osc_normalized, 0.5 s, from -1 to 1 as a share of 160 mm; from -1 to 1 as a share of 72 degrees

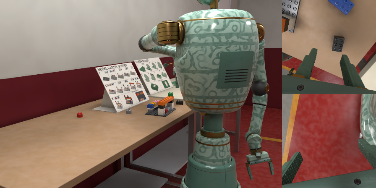R -33 -310 538, -26 -14 -96, 30 93 -21, 110. L 450 -21 991, -2 1 -100, 81 -58 -2, 46. Base. Camera -1252 835 1301, 93 -33 -19, -33 -94 -1

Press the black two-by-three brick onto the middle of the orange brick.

[0.000, 0.000, 0.000, 0.000, 0.000, 0.000, -1.00, 0.092, -0.098, -0.428, -0.003, -0.004, 0.046, 0.16, 0.000, 0.000, 0.000]
